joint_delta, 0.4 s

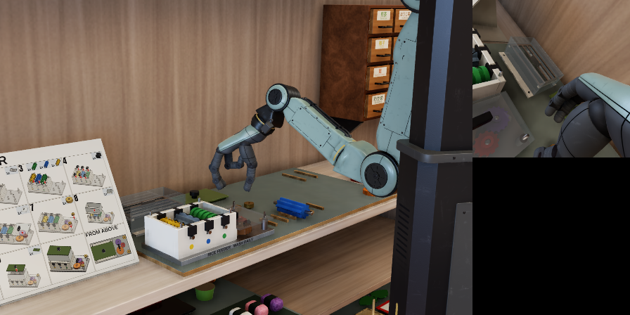R joints -33 5 113 16 -85 -23, 455 330 112, -1 0 -100, 51 86 0, 54, tips 19 20 149, 31 93 150, 8 93 150, -13 48 79. Torso joints 701. Base. Camera -1117 628 579, 95 -18 -24, -19 -98 1

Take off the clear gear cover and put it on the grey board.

R363431580321523764501t500500500i500500500m500500500r500500500 B500500500
